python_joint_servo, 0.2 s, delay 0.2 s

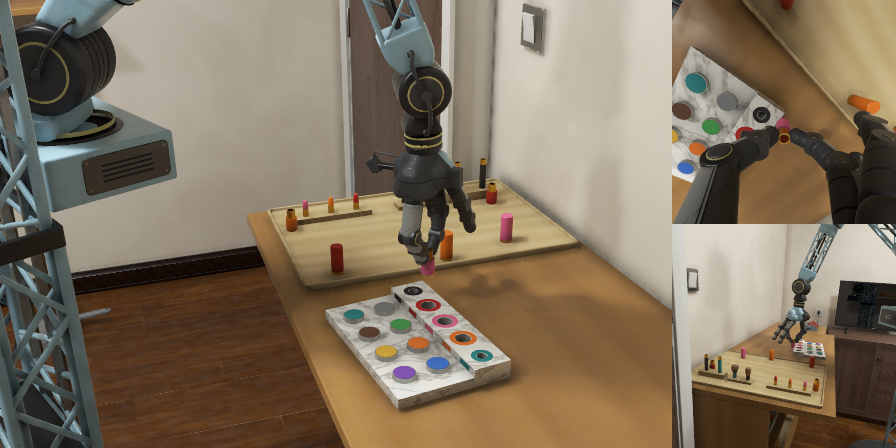R joints 47 39 7 121 -6 18 -53, 494 -353 100, 6 1 -100, 95 30 6, 11, tips 0 -19 176, 30 99 174, 0 16 178, -30 104 172. Torso joints 610. Camera -374 -1220 690, 56 72 -41, 78 -63 -4
arm.servo_j([0.812, 0.678, 0.127, 2.108, -0.105, 0.320, -0.923])
arm.gripper.move(0.011)
arm.move_thumb(0.000, -0.019, 0.176)
arm.move_index(0.030, 0.099, 0.174)
arm.move_middle(0.000, 0.016, 0.178)
arm.move_ring(-0.030, 0.104, 0.172)
torso.move(0.610)

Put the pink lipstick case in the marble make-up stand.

arm.servo_j([1.000, 0.705, 0.155, 2.047, -0.139, 0.366, -1.060])
arm.gripper.move(0.000)
arm.move_thumb(0.000, -0.010, 0.173)
arm.move_index(0.030, 0.095, 0.176)
arm.move_middle(0.000, 0.002, 0.172)
arm.move_ring(-0.030, 0.100, 0.175)
